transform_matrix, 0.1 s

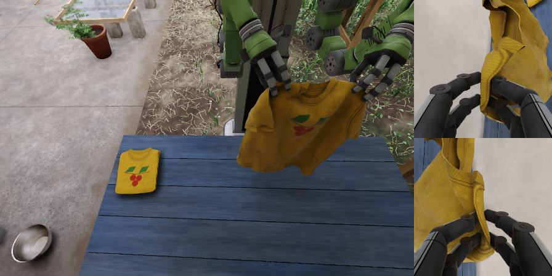R 562 -76 1353, 68 47 -56, 64 -2 77, 0, tips 17 -7 148, 18 8 149, -18 8 149, -18 -7 149. L 561 134 1338, 65 -53 -54, -68 -8 -73, 0, tips 19 7 147, 18 -8 147, -18 -7 148, -18 8 148. Base. Camera 984 -219 1750, -55 -8 -83, -6 100 -6
right matrix: -0.345 0.642 0.685 0.562 0.884 -0.022 0.466 -0.076 0.315 0.766 -0.560 1.353; gripper: 0.000; thumb: 0.017 -0.007 0.148; index: 0.018 0.008 0.149; middle: -0.018 0.008 0.149; ring: -0.018 -0.007 0.149
left matrix: -0.346 -0.677 0.650 0.561 -0.842 -0.081 -0.533 0.134 0.413 -0.732 -0.542 1.338; gripper: 0.000; thumb: 0.019 0.007 0.147; index: 0.018 -0.008 0.147; middle: -0.018 -0.007 0.148; ring: -0.018 0.008 0.148
base: 0.000 0.000 0.000

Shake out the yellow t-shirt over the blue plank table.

right matrix: -0.350 0.611 0.710 0.564 0.896 -0.005 0.445 -0.079 0.275 0.792 -0.546 1.351; thumb: 0.018 0.024 0.128; index: 0.018 -0.035 0.118; middle: -0.018 -0.035 0.118; ring: -0.018 0.035 0.118
left matrix: -0.345 -0.623 0.702 0.562 -0.882 -0.042 -0.470 0.137 0.322 -0.781 -0.535 1.345; thumb: 0.018 -0.020 0.130; index: 0.018 0.032 0.120; middle: -0.018 0.034 0.119; ring: -0.018 -0.032 0.119
